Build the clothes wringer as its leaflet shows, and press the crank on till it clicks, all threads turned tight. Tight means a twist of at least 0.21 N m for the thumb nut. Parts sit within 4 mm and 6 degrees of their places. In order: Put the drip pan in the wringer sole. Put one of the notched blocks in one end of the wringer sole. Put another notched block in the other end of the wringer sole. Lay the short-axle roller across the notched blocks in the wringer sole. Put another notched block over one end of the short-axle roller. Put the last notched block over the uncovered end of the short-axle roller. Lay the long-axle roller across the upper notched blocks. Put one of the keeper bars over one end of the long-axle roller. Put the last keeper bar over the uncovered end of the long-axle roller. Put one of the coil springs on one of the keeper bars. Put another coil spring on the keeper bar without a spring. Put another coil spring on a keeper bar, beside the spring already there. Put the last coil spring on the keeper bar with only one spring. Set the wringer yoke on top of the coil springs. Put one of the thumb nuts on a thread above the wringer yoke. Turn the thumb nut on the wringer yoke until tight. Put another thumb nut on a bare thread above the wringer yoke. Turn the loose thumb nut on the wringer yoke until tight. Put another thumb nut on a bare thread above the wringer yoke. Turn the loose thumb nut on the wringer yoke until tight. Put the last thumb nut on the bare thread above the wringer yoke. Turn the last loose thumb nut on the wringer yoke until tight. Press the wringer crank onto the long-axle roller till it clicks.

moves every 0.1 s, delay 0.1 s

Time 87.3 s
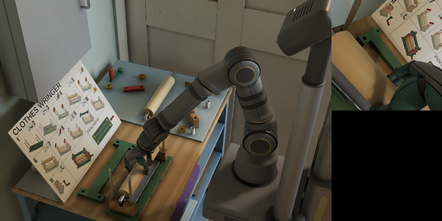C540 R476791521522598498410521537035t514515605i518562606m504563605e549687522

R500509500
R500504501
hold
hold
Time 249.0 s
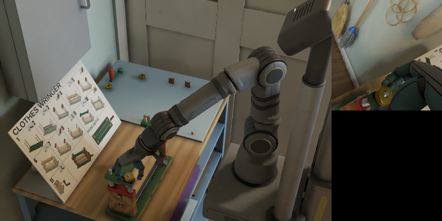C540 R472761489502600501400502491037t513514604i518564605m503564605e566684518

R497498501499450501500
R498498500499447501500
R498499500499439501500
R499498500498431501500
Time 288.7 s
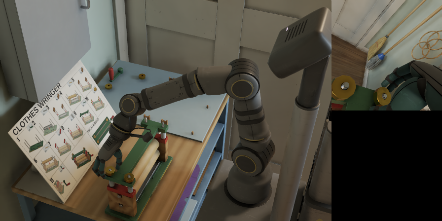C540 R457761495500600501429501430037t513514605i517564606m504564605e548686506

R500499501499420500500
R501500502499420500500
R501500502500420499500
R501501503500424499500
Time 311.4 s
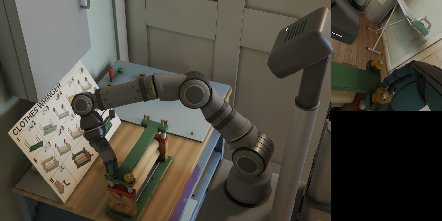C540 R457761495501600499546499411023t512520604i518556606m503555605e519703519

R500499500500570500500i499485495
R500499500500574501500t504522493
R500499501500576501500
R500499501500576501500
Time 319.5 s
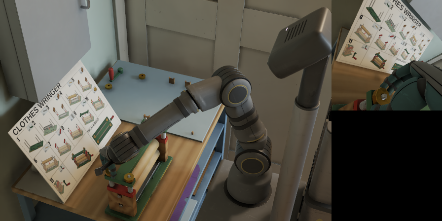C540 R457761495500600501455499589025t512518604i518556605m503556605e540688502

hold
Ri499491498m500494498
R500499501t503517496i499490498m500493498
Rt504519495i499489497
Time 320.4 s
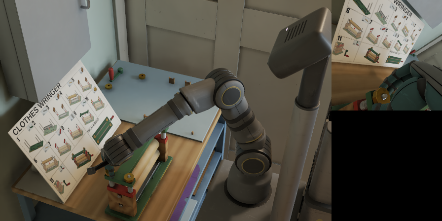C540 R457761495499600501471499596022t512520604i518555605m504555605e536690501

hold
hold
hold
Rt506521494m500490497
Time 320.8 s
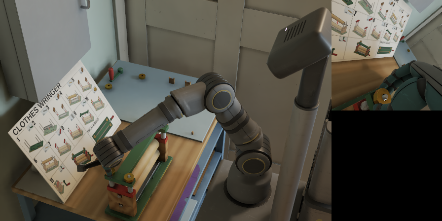C540 R456761495500600501491499600022t510521604i518554605m503556605e530692501

hold
Rt505516496i499492497m500492497
Rt502505499i500497499m500498499
R502498501t500499500i500501500m501501500
R501495501t500498500m501502500
R501490502500499499500t500498500i499501500m500502500
R502479505500495498500t500498500i499501500m500503500
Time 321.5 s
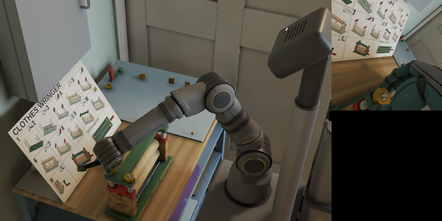C540 R457761495500600501491499600025t510519604i519556605m503557606e530693501

R504470509500491497500t500495500i500505500m500506500
R507462516501483495500t501493500i500509500m500508500
R509460522501477493500t502495500
R510463529503470491500
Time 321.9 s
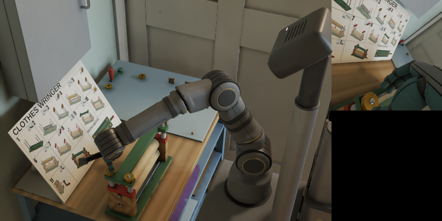C540 R458754497502600501484499599035t511514604i518561605m503563606e534690501

R510468534504465490500i499502500
R508475539505463490500
R506481543506461490500
R502486548508461491500
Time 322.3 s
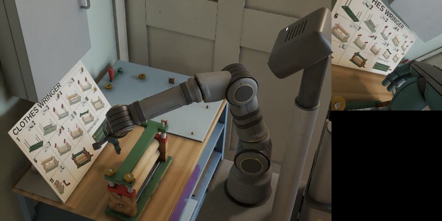C540 R461743507511599507452499588042t512512604i518566605m503566606e546686502

R498491552509461492500
R492497558510461493500
R486503563510462493500
R478511569510464495500
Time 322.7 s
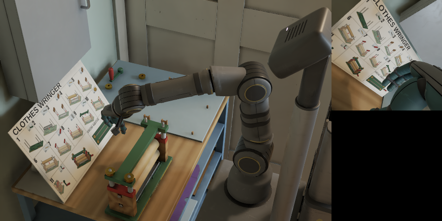C540 R461740522514597520421499561042t512512604i517566605m503566606e555685501

R472517572510466496500
R465523574509470497500
R461527574508474498500
R461528568507479499500
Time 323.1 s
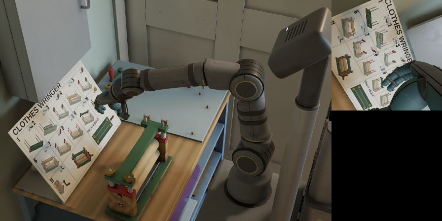C540 R453744543510594534404500528042t512512604i517566605m503567606e550686506

R463527560505483500500
R470522546504488501500
R478517533
R486511519501496501500
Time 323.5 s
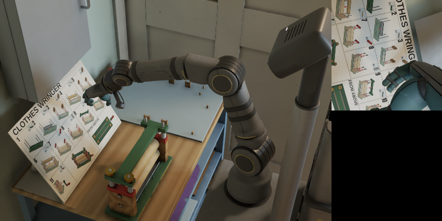C540 R442752563503591541400500509042t512512604i517566605m503567606e538691517

hold
hold
hold
hold
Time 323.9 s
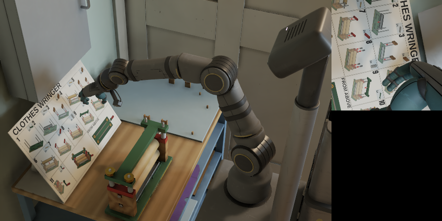C540 R438754567501591542400499505042t512512604i517566605m503567606e535693520

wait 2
B500497500
B500488500
B500474500
R501500503500500500500 B500460500
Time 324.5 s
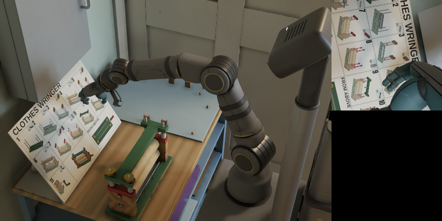C540 R439754568501591542400499505042t512512604i517566605m503567606e535693522

B500449500
B500441500
B500435500
B500432500
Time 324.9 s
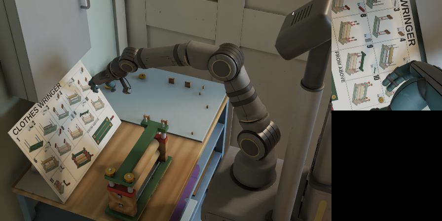C540 R446754586501591542400499505042t512512604i517566605m503567606e542693539

B500433501
B501438501
B501446500
B500456500
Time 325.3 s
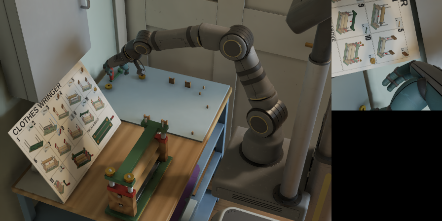C540 R456754611501591542400499505042t512512604i517566605m503567606e552693564

B500468500
B500483500
hold
hold
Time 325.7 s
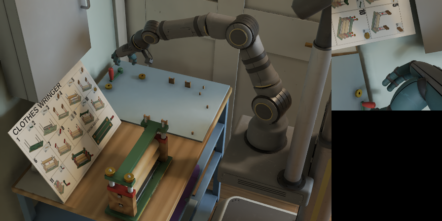C540 R461754624501591542400499505042t512512604i517566605m503567606e557693577

hold
hold
hold
hold
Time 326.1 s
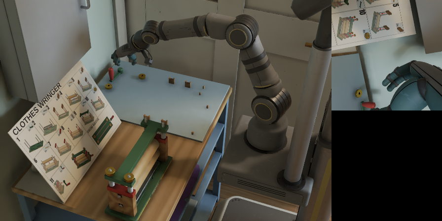C540 R461754623501591542400499505042t512512604i517566605m503567606e557693577

R497504503
R494510507500499500500
R488520514500498500500
R483529520501497500500
R476539527501497500500
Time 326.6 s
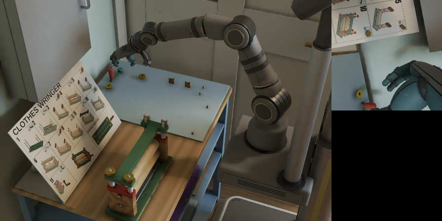C540 R459758626501591542400499504042t512512604i517566605m503567606e556694578

R472546532501496500500
R469550535
R468553536501497501500
R468554536501497501500
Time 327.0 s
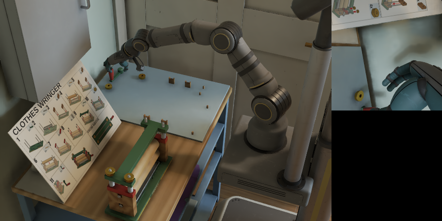C540 R450771635500591542400500500042t512512604i517566605m503567606e547704586

R469555534
R472552530
R477548525
R483539519
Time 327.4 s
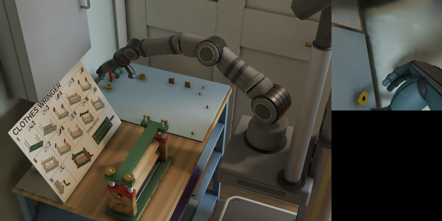C540 R441788645499590543400499498042t512512604i517566605m503567606e537722594

R489529513
R494517507
hold
R499503501
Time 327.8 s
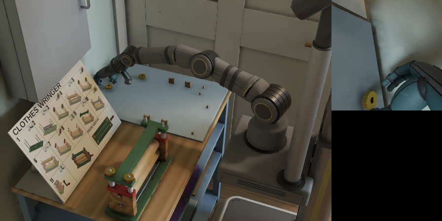C540 R437796649498590543400499498042t512512604i517566605m503567606e532737596

hold
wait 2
R501501501500501500500t500503500i500498500m500498499
R502504502500502500500t501506500i500497500
R502508502500503500500t500502500i500498500m500498500
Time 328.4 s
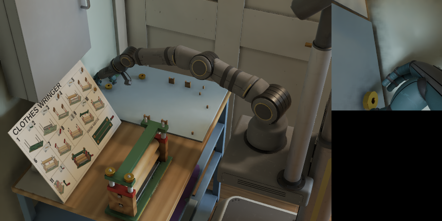C540 R437797649498590543400499498041t512512604i517566605m503566605e532738596

R502512501500503500500t501506500i500497500m500498500
R502513501t500499500i501500500m500499500
R501512501
Ri500501500
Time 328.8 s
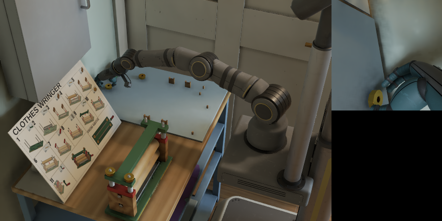C540 R438800649499590543400499501034t513517604i518563605m503564605e531739596

hold
hold
hold
R501500500500501500500t500505500i500496500m500496500
hold
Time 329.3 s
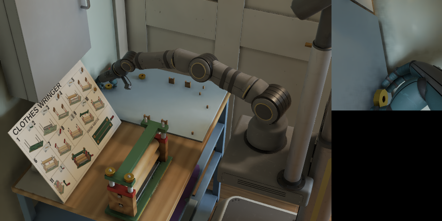C540 R438802650500590543400499501036t513515604i518564605m503564605e531740596

Ri500496500m500496500
R500500500500500500500t500504500i500496500m500496500
Rt500504500i500496500m500496500
R500500500500499500500t500501500i500496500m500496500
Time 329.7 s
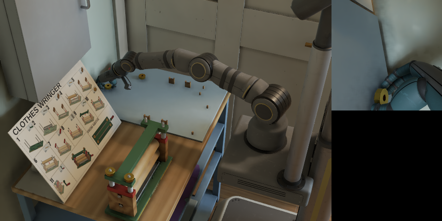C540 R438802649500590543400499502027t513519604i517560605m503559605e531740595

Rt500498500i500495500m500501500
R501500500500500500500
R501497500t500501500i500499500m500499500
R501493500t500508499i500497499m500496500
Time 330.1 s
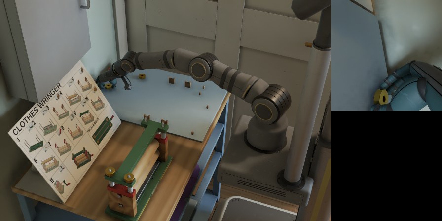C540 R438802649499590543400499502027t513518605i517556606m503559605e531740595

R503483497t501515497i500493498m500494499
R508472493t501512497
R516461485t500512497i500493498m500494498
R525454476500499500500
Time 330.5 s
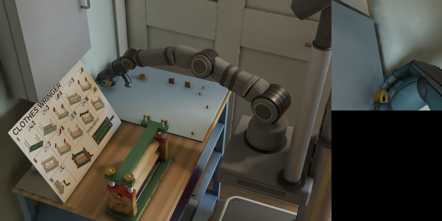C540 R439797648500590543400499502023t513521604i518556605m503557606e532736595

R535450465500498500500i500492498
R542449457500497500500t500513497i500491498m501493498
R547450451500496499500t501515496i499491497m501493497
R549452447499494499500t501516496i499491497
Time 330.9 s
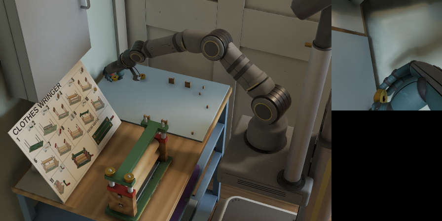C540 R448782638498590544400498500022t513521604i518555605m503557606e540714591

R549454444499492499500
R549456442499490499500
R547457440500487499500
R546457439500484499500
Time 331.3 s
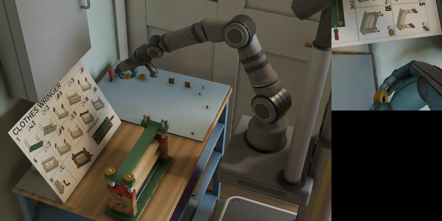C540 R463768621494590543400498492022t513521604i518554605m503556605e556695581

R543459439500481499500
R541463439500479498500
R537467438500475498500
R533470436500470498500
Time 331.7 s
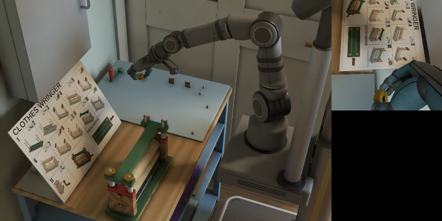C540 R476755603487590542404498474022t513521604i518554605m503556605e574686568

R527471436499465500500
R522472438499463501500
R516476443499461501500
R512481447499461501500
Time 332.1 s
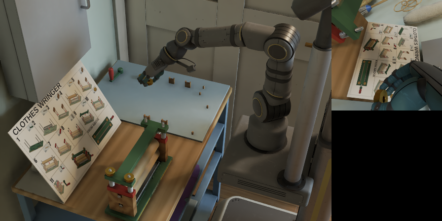C540 R485747584475590536418500443022t513521604i518554605m503556605e582685549

R507486453499460500500
R503491457499460500500
R499495461499460500500
R496499464499461500500
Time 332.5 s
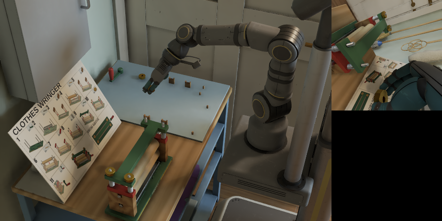C540 R487743569462590523447499415022t513521604i518554605m503556605e584685547

R493506467499461500500
R491513470499462500500
R490520475499465500500
R490524479500470500500
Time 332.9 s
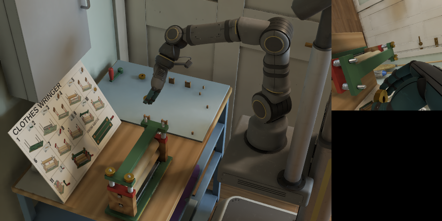C540 R484745558457590506485499401022t513521604i518554605m503556605e579685557

R492523485500478500500
R495520490500485500500
R497514494
Rt500513497i500494499m500495499
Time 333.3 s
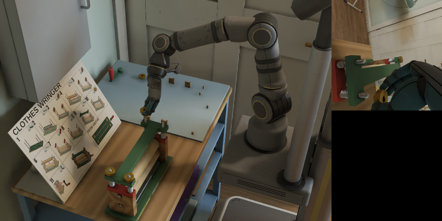C540 R482752553457590495509499400022t513521604i518554605m503556605e571686567

Rt500512497i500495499
Rm500495498
hold
hold
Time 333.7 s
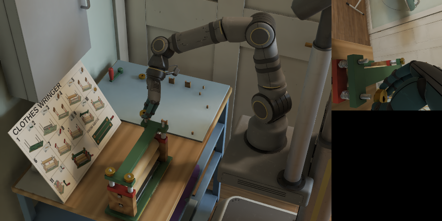C540 R482754552457590494511499401022t513521604i518555605m503557606e570687568

R503501502499499503500
R505503503498499506500
R505504503
R504505503
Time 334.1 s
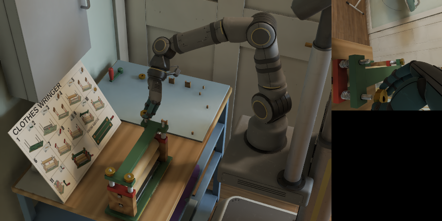C540 R483754552454589493512498401022t513521604i518555605m503557605e570687568

R501507502
R501509501
hold
R500505500
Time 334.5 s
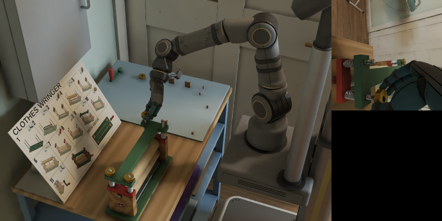C540 R483756553452588492512498401022t513521604i518555605m503557605e571686567

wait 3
R500499501
hold
R500500501
R500502501
R500505501
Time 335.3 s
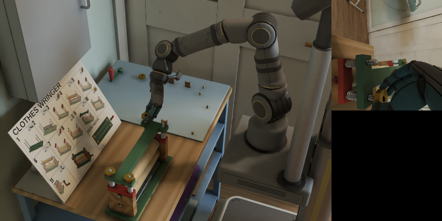C540 R483757553452588492512498401022t513521604i518555605m503557605e571687568

R500508501
R500508500
R500506500
hold
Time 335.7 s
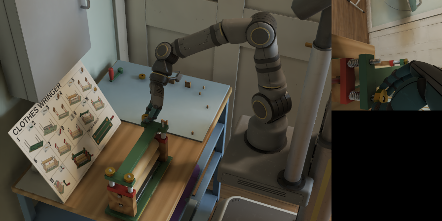C540 R483759553452588492512498401022t513521604i518555605m503557605e570687569

hold
R500501501
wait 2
Rt500509498i499495499m501495499
R500501500500501500500t500503500i500498500m500498500
Rt500499500i500501500m500501500
Rt500499500i500501500
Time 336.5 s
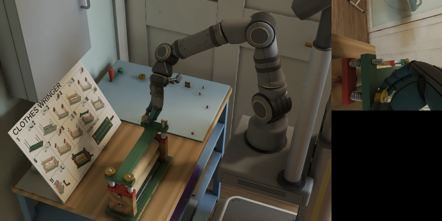C540 R483760553452588492512498401023t512521605i517555605m503557606e570687569

R499500501500496497500t501499500i500502500m500502500
R498499501501491493500t501498500i500503500m500503500e487507518
R496498501503484487500t500495500i500507500m500506500
R495498501505480482500t500493500i500508500m500506500
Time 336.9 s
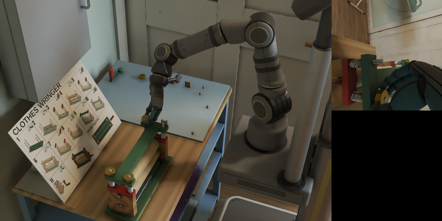C540 R483760553454589491515498401027t513518605i518557605m503559606e569687570

R495499501507477479500t500495500
R495500501509476478500t500498500
R495500501511475478500
R495500501512476479500t500501500
